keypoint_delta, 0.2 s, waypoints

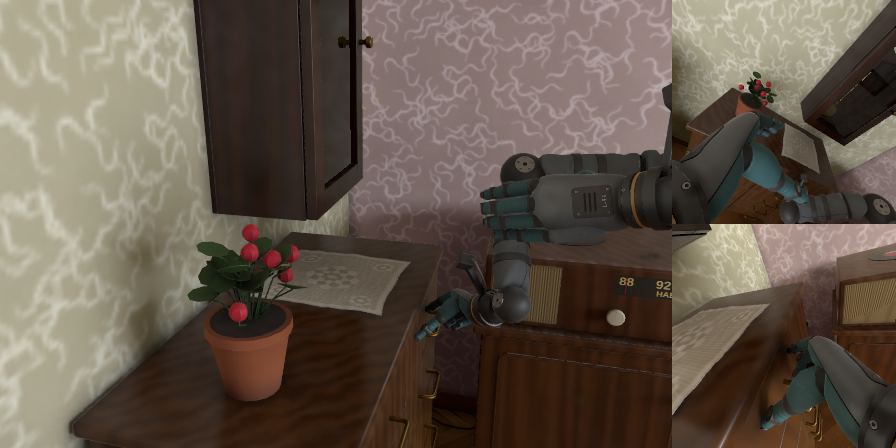R 165 565 1053, -75 62 24, 30 0 95, 73, tips 15 -13 123, 15 106 123, 6 44 74, -10 40 66, -22 39 59. L 247 213 724, -8 32 94, 99 -3 10, 96, tips 15 12 123, 21 -106 124, 4 -106 125, -13 -107 122, -28 -104 102. Camera 649, -1 32 95, 100 2 0

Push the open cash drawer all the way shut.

R494500502500500503497500495t502502501i502499501m500500499r500500500l500501500 L500500500501500500501500500
